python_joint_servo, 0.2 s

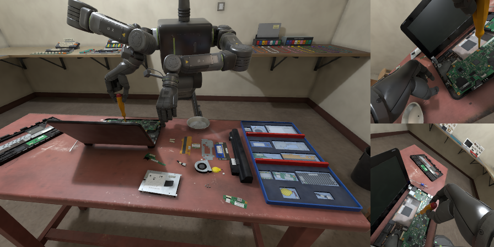R joints 128 42 -122 104 89 -109 160, 487 -324 145, 9 -6 -99, -26 -96 4, 7, tips 15 31 124, 15 61 126, 7 45 63, -10 43 56, -22 41 51. L joints 90 -2 -90 83 45 -75 70, 521 -161 44, 0 0 -100, -94 34 0, 9, tips 15 -30 125, 15 -64 126, 6 -43 75, -10 -40 66, -21 -39 60. Torso joints 174. Base. Camera 1098 -164 399, -83 12 -54, 16 99 -2
right.servo_j([2.233, 0.731, -2.125, 1.811, 1.546, -1.899, 2.800])
right.gripper.move(0.007)
right.move_thumb(0.015, 0.031, 0.124)
right.move_index(0.015, 0.061, 0.126)
right.move_middle(0.007, 0.045, 0.063)
right.move_ring(-0.010, 0.043, 0.056)
right.move_little(-0.022, 0.041, 0.051)
left.servo_j([1.576, -0.040, -1.570, 1.451, 0.793, -1.310, 1.230])
left.gripper.move(0.009)
left.move_thumb(0.015, -0.030, 0.125)
left.move_index(0.015, -0.064, 0.126)
left.move_middle(0.006, -0.043, 0.075)
left.move_ring(-0.010, -0.040, 0.066)
left.move_little(-0.021, -0.039, 0.060)
torso.move(0.174)
base.move(0.000, 0.000, 0.000)

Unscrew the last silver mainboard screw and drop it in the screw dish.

right.servo_j([2.228, 0.731, -2.127, 1.808, 1.541, -1.895, 2.798])
right.gripper.move(0.000)
right.move_thumb(0.016, 0.040, 0.122)
right.move_index(0.017, 0.051, 0.123)
left.move_thumb(0.015, -0.029, 0.124)
left.move_middle(0.006, -0.044, 0.074)
left.move_ring(-0.010, -0.039, 0.066)
left.move_little(-0.021, -0.039, 0.059)
